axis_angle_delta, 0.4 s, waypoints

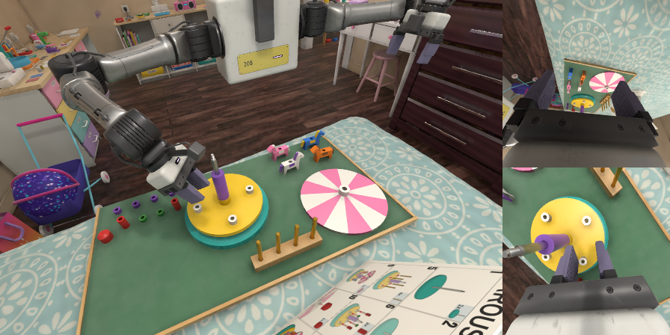R 557 -371 170, 24 43 -87, 87 -50 0, 32. L 419 321 290, 1 -24 -97, 100 4 0, 94. Base. Camera 926 -345 542, -70 20 -68, 36 93 -9

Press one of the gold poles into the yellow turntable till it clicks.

right position: 8.2 1.9 -1.4; rotation: -0.88 0.48 -0.02 18.2; gripper: 2.6
left position: 0.0 0.0 0.0
base: 0.0 0.0 0.0
